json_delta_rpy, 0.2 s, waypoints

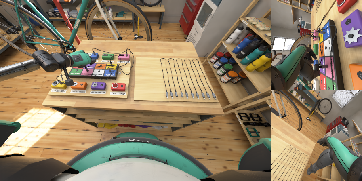R 570 -303 431, 0 0 -100, 100 0 0, 96, tips 15 -12 123, 21 106 124, 4 106 125, -13 107 122, -28 104 102. L 522 316 80, 52 28 -81, -55 83 -7, 7, tips 14 -31 104, 18 -65 108, 6 -43 75, -10 -40 67, -22 -39 60. Base. Head 3 53. Camera 118 1 473, 51 3 -86, 5 -100 -1

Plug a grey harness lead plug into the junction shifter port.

{"right": {"position": {"x": 2.7, "y": 2.4, "z": -0.5}, "rotation": {"roll": 0.0, "pitch": 0.0, "yaw": -0.1}}, "left": {"position": {"x": -1.7, "y": 3.0, "z": -6.2}, "rotation": {"roll": -0.7, "pitch": 0.7, "yaw": 0.4}, "grip": 0.20, "thumb": {"thumb_x": 18.2, "thumb_y": 11.7, "thumb_z": 7.5}, "index": {"index_x": -0.1, "index_y": -0.1, "index_z": 0.1}, "middle": {"middle_x": -0.4, "middle_y": -0.4, "middle_z": -0.3}, "ring": {"ring_x": -0.1, "ring_y": 0.0, "ring_z": -0.9}, "little": {"little_x": -0.1, "little_y": 0.2, "little_z": -0.8}}, "base": {"forward": -0.1, "left": -0.1, "turn_left": 0.0}, "head": {"pan": 0.6, "tilt": -0.7}}
